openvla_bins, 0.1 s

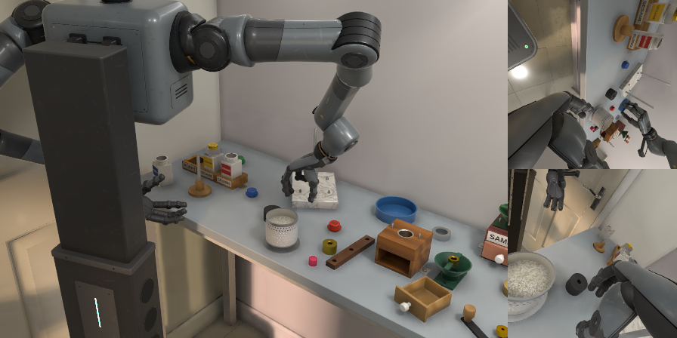R 128 69 1484, -1 90 44, -82 -26 51, 52, tips 17 12 124, 27 81 125, 6 81 125, -13 40 67. L -214 64 1385, 93 -26 -27, -37 -70 -61, 96, tips 17 13 122, 29 -106 123, 6 -107 125, -18 -107 121. Base. Camera 818, 0 -90 -45

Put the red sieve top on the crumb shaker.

146 135 124 128 143 135 139 128 128 128 128 128 128 128 128 128 128 128 128 128 128 128 128 128 128 255 128 128 128 128 128 128 128 128 128 128 128 128 128 128 128
